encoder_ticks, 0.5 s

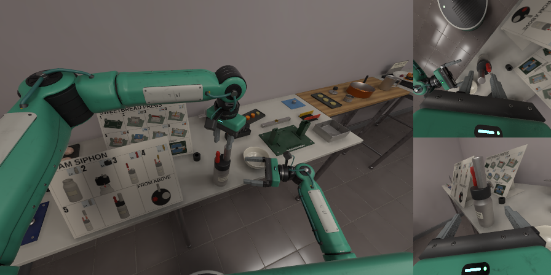R joints -1 23 5 102 -79 75 -76, 517 -218 127, 30 94 -14, 95 -30 0, 105. L joints 97 5 -91 93 -83 89 -139, 512 -102 308, 0 0 -100, 72 69 0, 40. Torso joints 771. Base. Camera 137 -10 705, 71 -7 -70, -10 -100 0
2039,2305,2103,3203,1150,2897,1188,105,3156,2109,1010,3100,1102,3063,465,40,771,0,0,2048

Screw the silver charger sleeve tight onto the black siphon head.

done
